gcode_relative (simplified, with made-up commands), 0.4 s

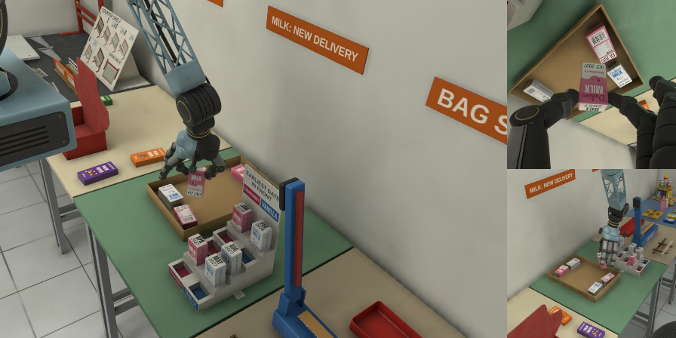R 595 138 183, 21 27 -94, -67 74 6, 41, tips 0 -31 176, 30 95 176, 0 34 178, -30 98 175. Camera -39 -698 925, 59 57 -57, 73 -67 8

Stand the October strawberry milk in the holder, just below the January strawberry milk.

G91 G1 X-25.8 Y-54.3 Z13.2 A4.2 B-6.5 C-14.0 S26.6
